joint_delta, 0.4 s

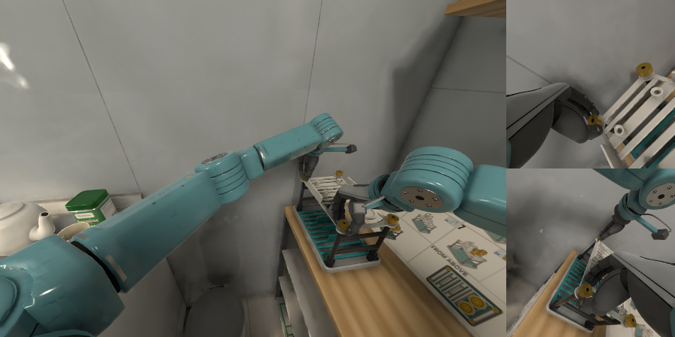R joints 111 18 -90 95 72 -65 48, 559 29 188, 0 -1 -100, 83 56 0, 34, tips 15 22 124, 23 71 125, 6 71 126. L joints 99 10 -67 49 37 -91 67, 730 183 186, 0 0 -100, -81 -59 0, 16, tips 15 -30 124, 24 -61 125, 6 -62 125. Torso joints 209. Base. Head 34 29. Camera 187 50 508, 73 48 -49, 55 -83 0

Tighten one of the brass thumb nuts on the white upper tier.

R500499500500497497506487t500507500i500493500m500492500 L490566496584564568375485t501482494i498510497m500509496 B500500500
